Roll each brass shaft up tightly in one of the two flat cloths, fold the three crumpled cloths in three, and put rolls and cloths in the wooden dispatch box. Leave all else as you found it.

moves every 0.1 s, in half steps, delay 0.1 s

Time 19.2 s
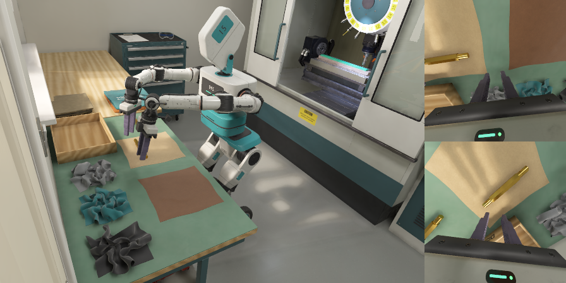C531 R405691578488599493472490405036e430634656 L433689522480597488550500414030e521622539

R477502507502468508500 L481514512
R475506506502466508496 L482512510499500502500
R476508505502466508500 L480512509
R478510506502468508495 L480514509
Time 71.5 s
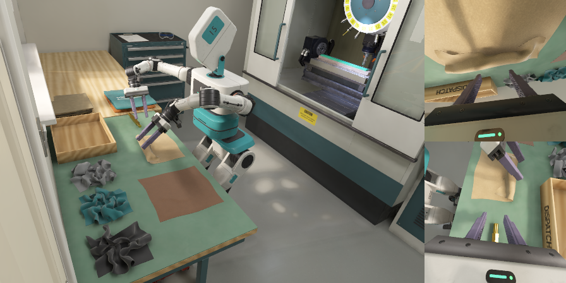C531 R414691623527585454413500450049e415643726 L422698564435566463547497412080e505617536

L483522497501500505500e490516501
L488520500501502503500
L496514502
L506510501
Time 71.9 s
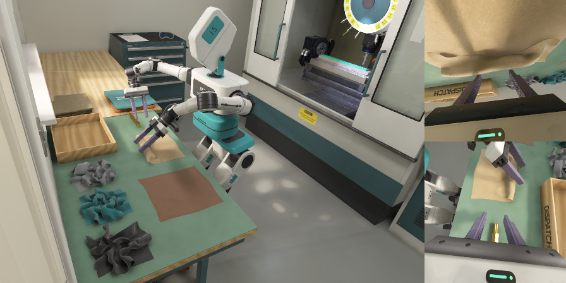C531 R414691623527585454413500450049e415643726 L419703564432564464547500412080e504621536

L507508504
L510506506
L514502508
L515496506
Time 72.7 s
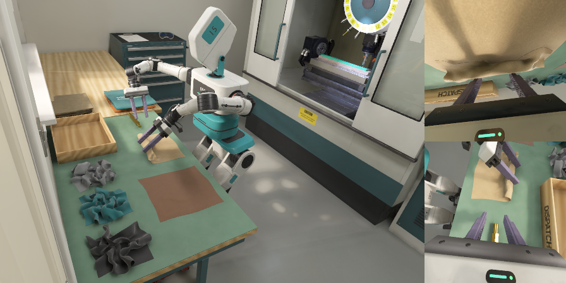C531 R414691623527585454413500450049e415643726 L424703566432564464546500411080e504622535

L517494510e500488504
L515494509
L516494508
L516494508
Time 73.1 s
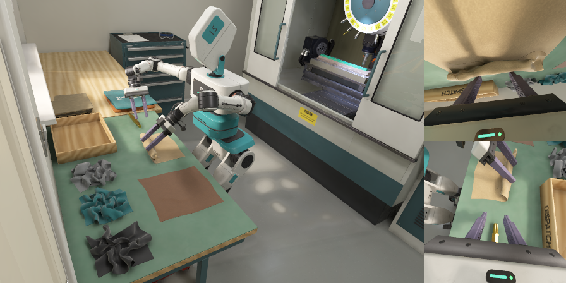C531 R414691623527585454413500450049e415642726 L428702568432564464547500411080e504620536

L517494510
L515494509
L513494505
L509496505
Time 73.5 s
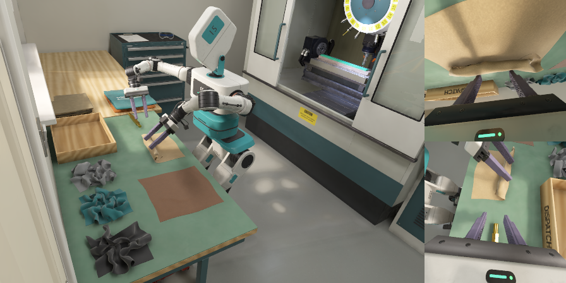C531 R414691623527585454413500450049e415642726 L431700570432564464547500412080e505619536

L505498503
hold
hold
hold
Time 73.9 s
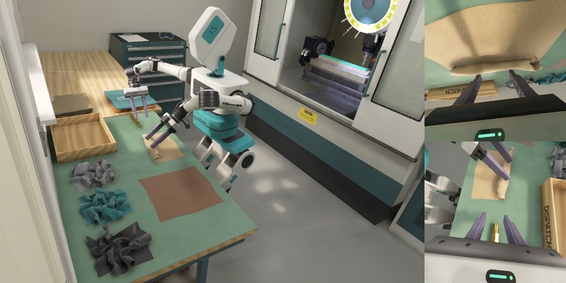C531 R414691623527585454413500450049e415642726 L433700571432564464547500412080e505618536

L502500501
L505500503
L509498505
L512498507
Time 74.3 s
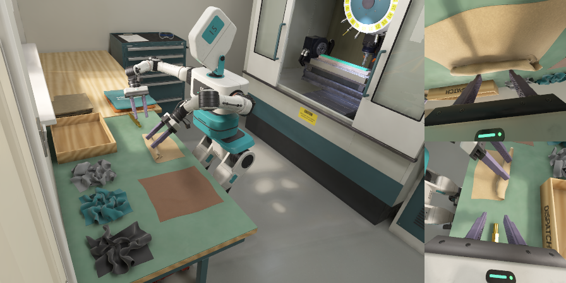C531 R414691623527585454413500450049e415642726 L434699571432564464547500412080e505618536

L515498506e499494506
L516500508e499492506
L515500509
L514500508
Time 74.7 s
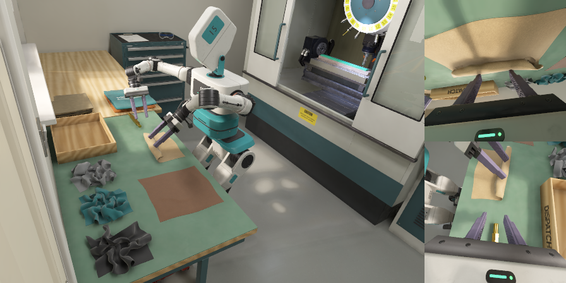C531 R414691623527585454413500450049e415642726 L437699573432564464547500412080e505617536

L509500505
L505500503
hold
hold
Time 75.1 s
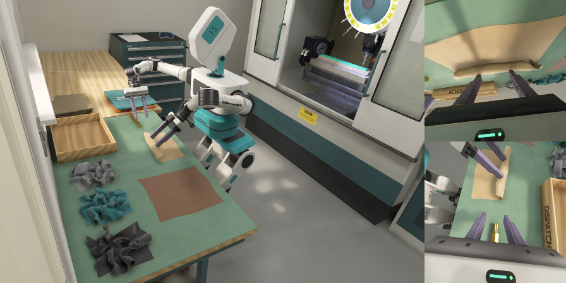C531 R414691623527585454413500450049e415642726 L439699574432564464547500412080e505617537

hold
L500498500
R500498500 L498492499
R501498498501500503500 L498484496499498497500
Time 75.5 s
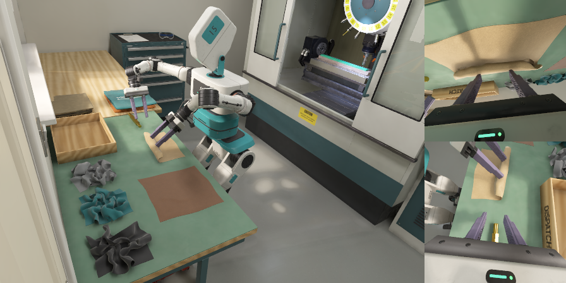C531 R414691623527585454413500450049e415642726 L439699574432564464547500412080e505617537

R503496495501500505500 L501476491500498496500
R508496486503502511500 L505472480503500495500
R515496474506504517505 L511470467505500496500
R527498455508506521500 L519474444505502496500e579484457
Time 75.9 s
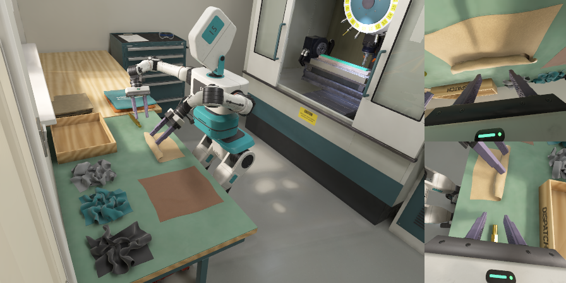C531 R415690620521587455413496451049e414642725 L439693571435567465547499412080e509614535

R534498439512506523508e471466424 L529480429505502499500e602492447
R538498432513506524500e471458404 L534486420507502500500e613506447
R537498431512506526508 L534490420507502500500e616516453
R538500432511506525500 L534492423505502499500e615522464
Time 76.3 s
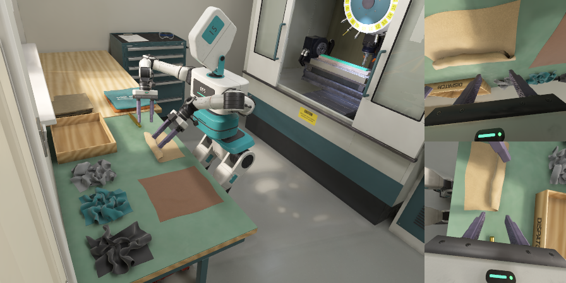C531 R423690607502593463413484454060e409635709 L446689555435569469546503411080e531613524

R537502434509506524500 L533496424505502499500e611528473
R536504433510506522500 L532498426507502500500e606538482
R534508434510506522504 L531500428505500499500e594550486
R535514437510506522500 L532500431505498499500
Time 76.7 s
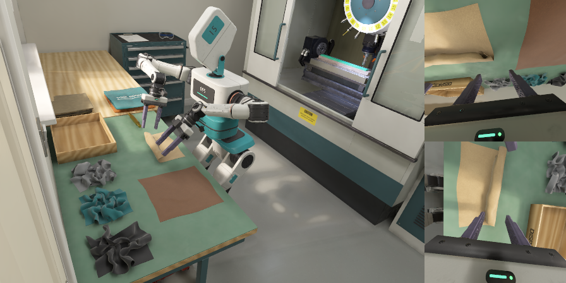C531 R431690592483594472415472456064e408626682 L453688538435571474544508411080e556619517

R534518439508504521500 L530500434507498500500
R528518445508504519500 L528500442505498499500
R523518453506504513500 L524500452505500499500
R518514466504502509500 L516500465
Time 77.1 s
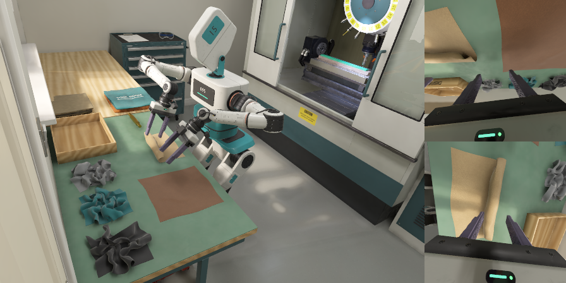C531 R438694579468592479418462457064e416622656 L460688524436573477545512411080e573629517

R510508480503500507500 L508500479
R505504491501500503500 L503500490500498500500
hold
R500500500
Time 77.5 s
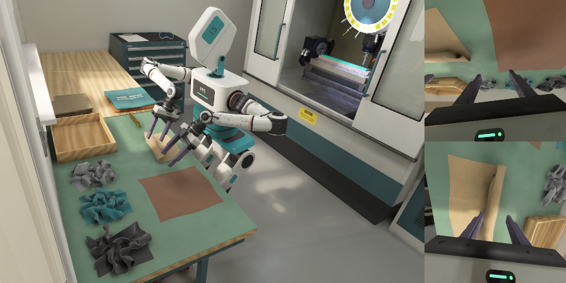C531 R440696575464591481419459457064e421622648 L462688520436573478545513412080e578632518

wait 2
R500502500
R498506499501502498496
R497514498502502497500
R497520498501502494493
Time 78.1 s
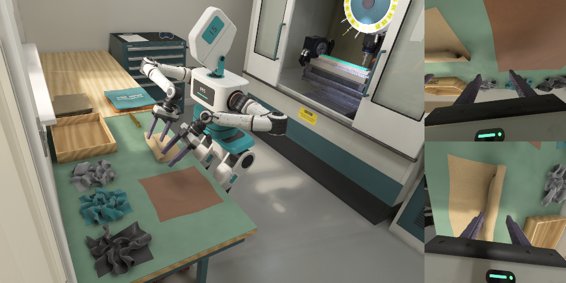C531 R439696575465592482419460457064e420623648 L462688520436573478545513412080e578632518

R497524498501504494500
R497526501503502495500
R500524500502500497500
R498518499502500497493
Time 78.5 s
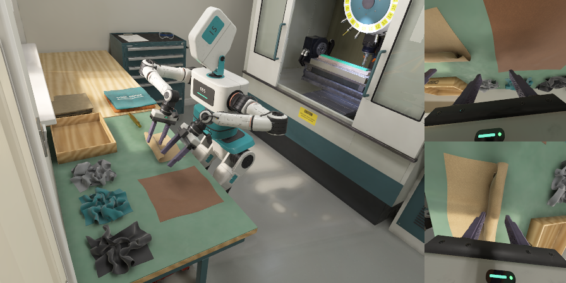C531 R439702574468593484417464458057e420626647 L462688520436573478545513412080e578632518

R498510499
R497502498
hold
R498500499
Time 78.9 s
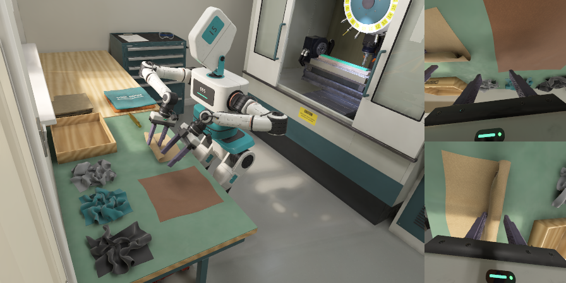C531 R438704574470594485416466458050e419628647 L462688520436573478545513412080e578632518

R500500500500500500494
hold
R498500499500500500495
R500500500
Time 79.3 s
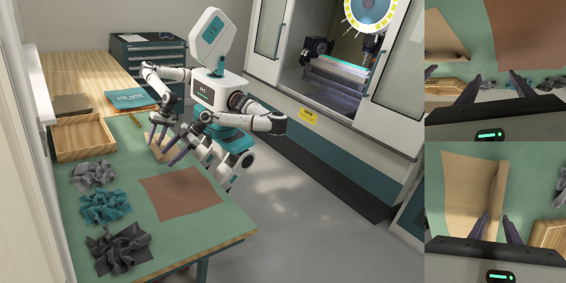C531 R438704574470594485416466458044e419628647 L462688520436573478545513412080e578632518

R502502501500500500496
R505502503
R505504503
R503502502
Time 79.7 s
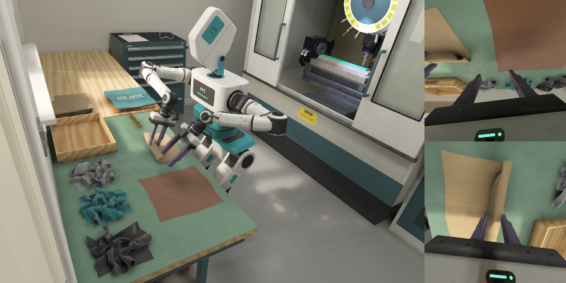C531 R438704574470594485416466458035e419628647 L462688520436573478545513412080e578632518

R503502502
R502500501500500500497
R500500500500500500508
hold
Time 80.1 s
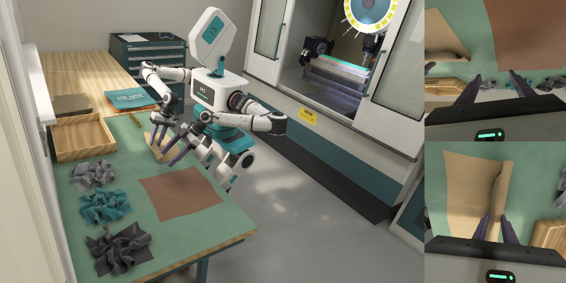C531 R439705575470594485416466458032e419628647 L462688520436573478545513412080e578632518

hold
hold
hold
hold
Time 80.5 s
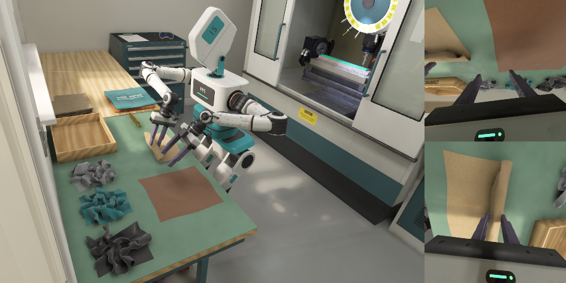C531 R439705575470594485416466458033e419628647 L462688520436573478545513412080e578632518

R500500500500500500495
hold
hold
hold
hold
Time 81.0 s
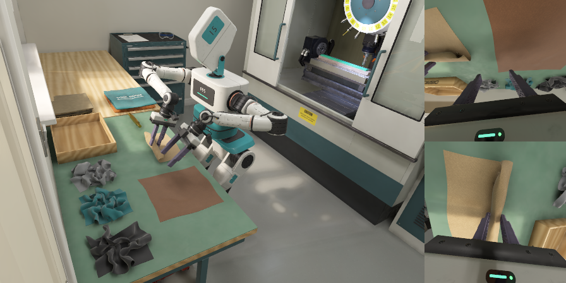C531 R439705575470594485416466458029e419628647 L462688520436573478545513412080e578632518

hold
R500500500500500500490
hold
hold
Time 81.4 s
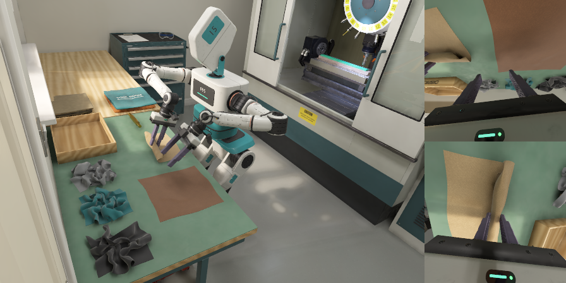C531 R439705575470594485416466458027e419628647 L462688520436573478545513412080e578632518

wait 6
R498498499499500502500
R497496498
R493494496499500502500
R486494492498500503490
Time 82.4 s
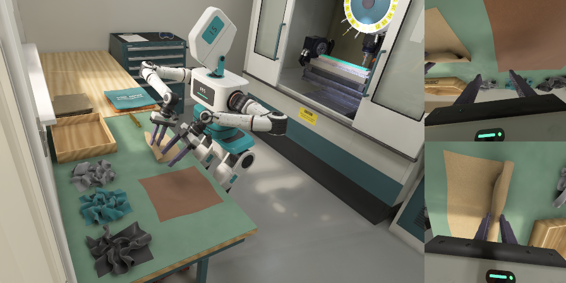C531 R439704575469594485416466458027e419628647 L462688520436573478545513412080e578632518

R481496489497500505500
R478500487497498505500
R474500485497496505500
R473502484
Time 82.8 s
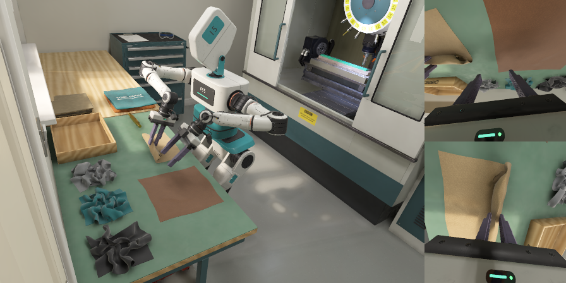C531 R436703573467593483418463457022e419627647 L462688520436573478545513412080e578632518

R470504484498498503500
R471506485499496502494
R470506484
R470508484499498502500
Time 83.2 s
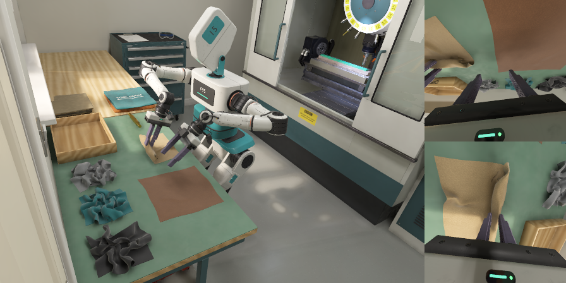C531 R432702570467593482419462455020e419628648 L462688520436573478545513412080e578632518

R469508486499498502500
R470510487500500500500
R474512489
R480514490502500501500
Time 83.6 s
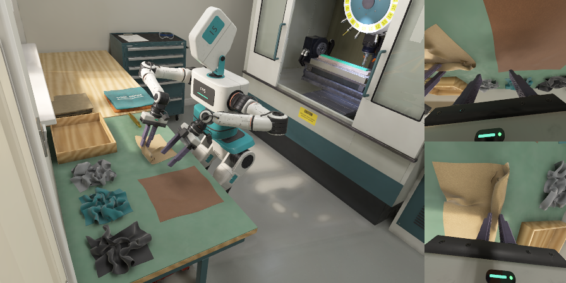C531 R427702567469593481419464453020e418629648 L462688520436573477545513412080e578632518

R484516492503500499500
R482518494
R484518495500502500500
hold
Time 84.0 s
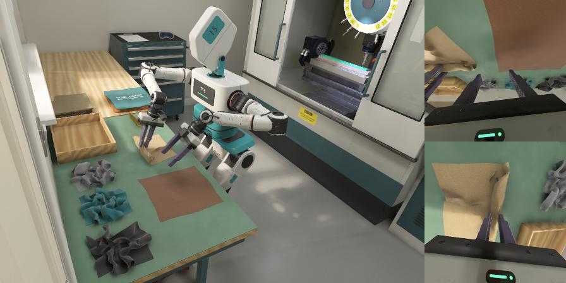C531 R426703567471594483419467452021e418630648 L462688520436573477545513412080e578632518

hold
hold
R489516496501500503504
hold
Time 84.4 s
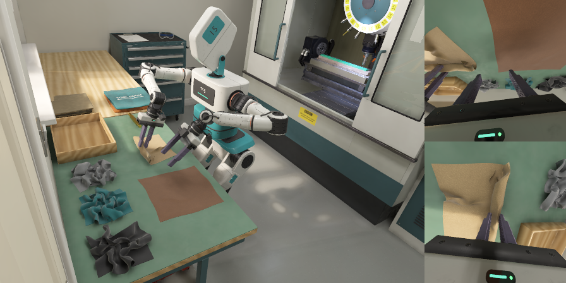C531 R425703566472594483418467453021e418630648 L462688520436573477545513412080e578632518

R490516497
hold
L498500499
R490516497
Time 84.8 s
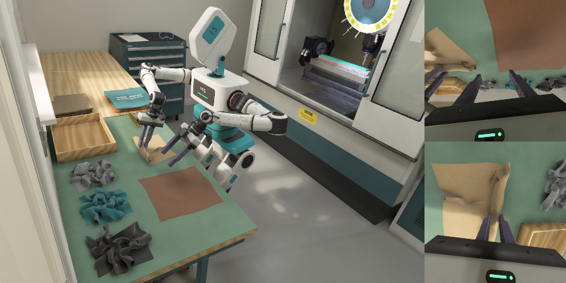C531 R425703566472595483418467452022e418630648 L462688520436573477545513412080e578632518

hold
hold
hold
hold
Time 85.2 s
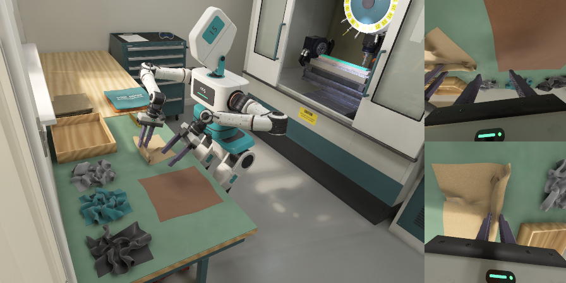C531 R425703566472594483418467452022e418630648 L462688521436573477545513412080e578632518

hold
hold
hold
hold
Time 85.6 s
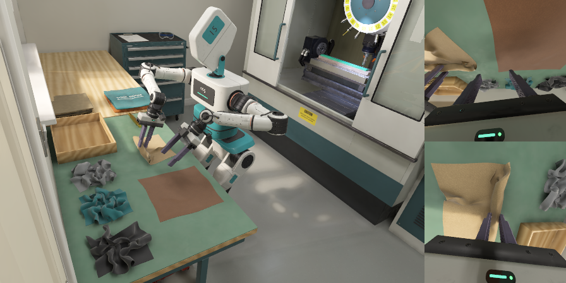C531 R425703566471594483419467452022e418630648 L462688521436573477545513412080e578632518

hold
hold
R494516499499502502500
R494516499
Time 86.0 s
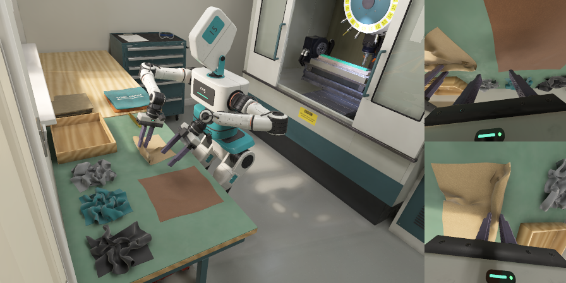C531 R425703566472594483419467452022e418630648 L462688520436573477545513412080e578632518

hold
hold
hold
hold
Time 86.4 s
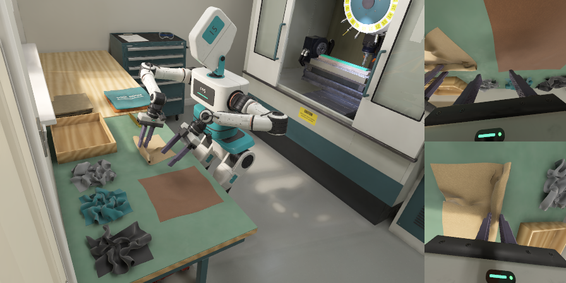C531 R425703566471594482419466453022e418630648 L462688520436573477545513412080e578632518

hold
hold
hold
hold
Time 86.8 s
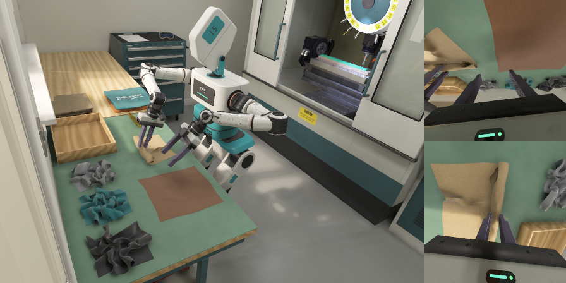C531 R425703566471594483418466453022e418630648 L462688520436573477545513412080e578632518

hold
hold
hold
hold
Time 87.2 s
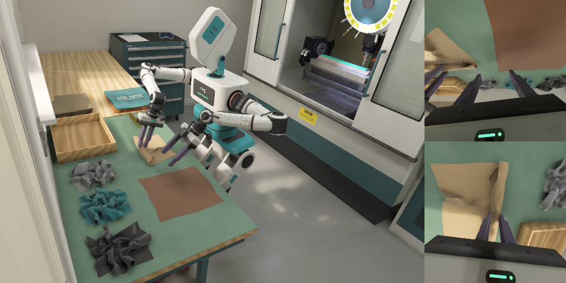C531 R425703566471594483418466453022e418630648 L462688520436573477545513412080e578632518

hold
hold
hold
hold
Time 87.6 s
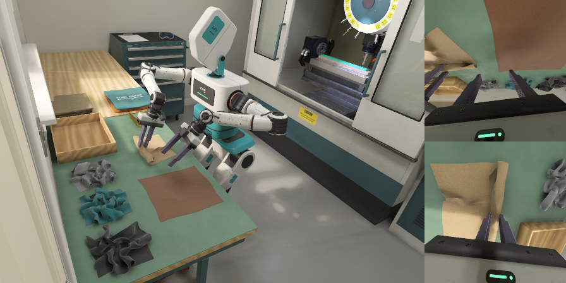C531 R425703566471594482419466453022e418630648 L462688520436573477545513412080e578632518

hold
hold
hold
hold
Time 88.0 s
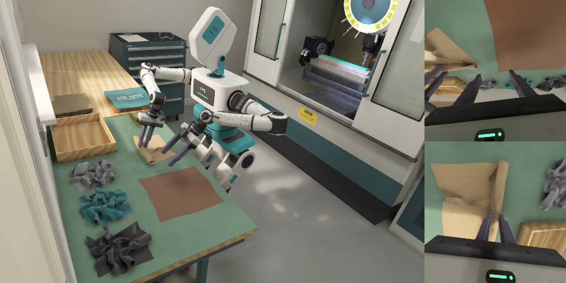C531 R425703566471594483418466453022e418630648 L462688520436573477545513412080e578632518

hold
hold
hold
hold
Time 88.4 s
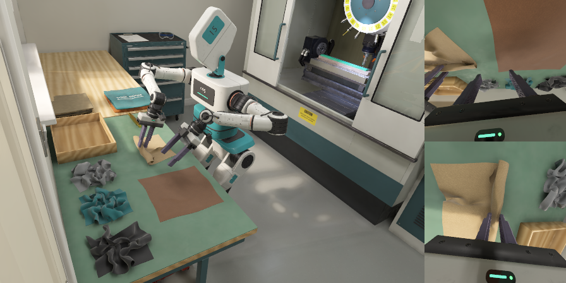C531 R425703566471594482419466453022e418630648 L462688520436573477545513412080e578632518

hold
hold
hold
R494516499501500503504
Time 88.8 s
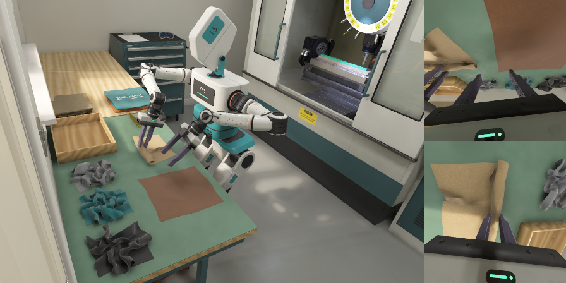C531 R425703566471594483418466453022e418630648 L462688520436573477545513412080e578632518

hold
R494514499500500500510
R494514499 L497502501501500498500
R496512500501502498511 L499502502500500496497
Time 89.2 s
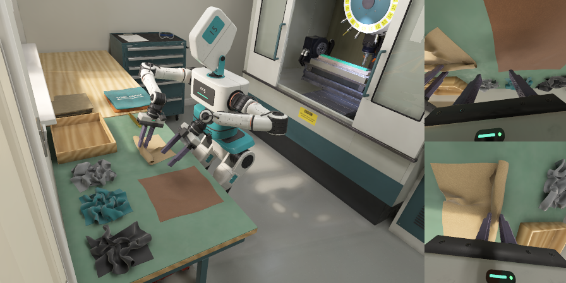C531 R425703566471594482419466453022e418630648 L462688520436573477545513412080e578632518

R503496499 L499500506500500496500
R506488501500500500509 L500500512501500494500
R504484505501500498500 L500502516504500489494
R503478507502500497505 L498502522505500484485
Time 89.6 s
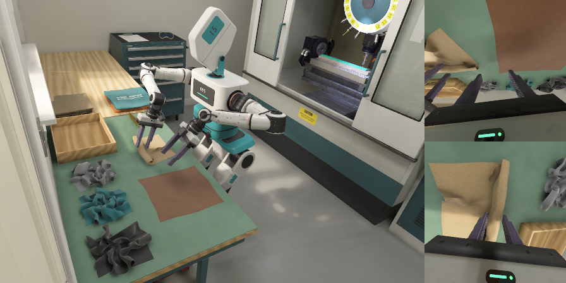C531 R425703566471594483418467453042e418630648 L461688522438576478546512412077e575630518

R502472508500498496500 L499504532504500481500
R500470512497498493500 L501508538507500481490
R498472515495500492500 L501510538508500479500
R499474518496500491500 L503510539506498478491
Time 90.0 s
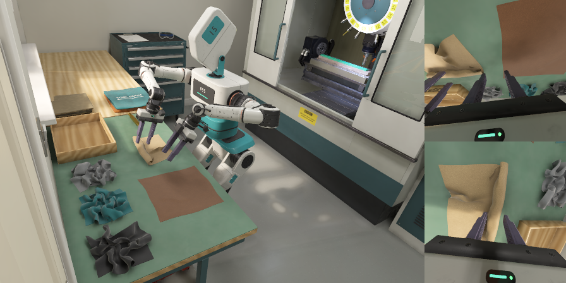C531 R425697568475595482418469453047e417628651 L461689528449584481547509412052e566623517

R496480526497498489500 L503512541506498478500
R492484537494498487503e476496556 L502514543507500476491
R488490551491498483500 L503516546507500476500
R484490565491496480500 L503516546507500476493
